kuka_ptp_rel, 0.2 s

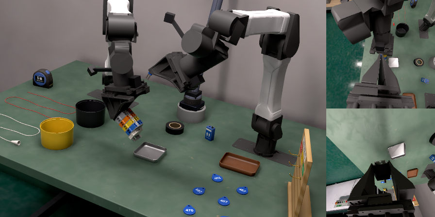R joints 39 32 57 84 80 -48, 377 -50 147, -1 21 -98, -100 5 2, 41. L joints 17 4 81 68 48 110, 372 56 305, 14 -74 -66, -97 3 -24, 3. Camera 1333 637 740, -78 -44 -44, -52 85 8

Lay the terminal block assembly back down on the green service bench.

R: PTP_REL {A1 -0.24, A2 -0.01, A3 0.19, A4 -0.32, A5 -0.48, A6 -1.01}
R: GRIP(31.4)
L: PTP_REL {A1 0.07, A2 -0.33, A3 0.62, A4 -0.38, A5 0.41, A6 -0.32}
L: GRIP(0.0)
